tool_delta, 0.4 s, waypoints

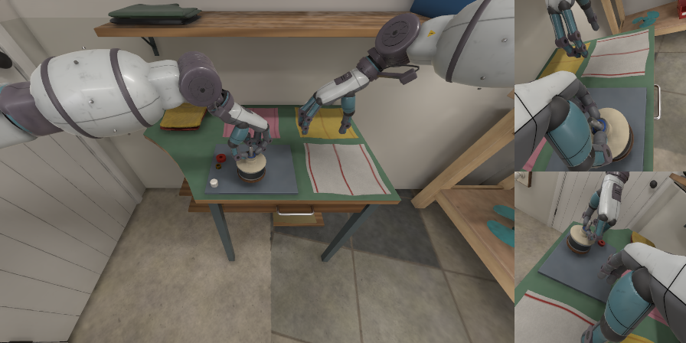R 208 340 490, 0 100 -1, -100 0 9, 96, tips 21 -1 153, 34 116 155, 9 116 155. L -19 385 410, -3 99 -13, -82 -10 -56, 12, tips 24 -34 133, 26 -79 135, 8 -55 81. Base. Head 0 48. Camera 1236, 0 74 67, 100 0 0

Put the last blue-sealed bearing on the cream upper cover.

R500500500500500500501t500500500i500500500m500501500 L500500500t500501500m500501500 B500500500 E499500
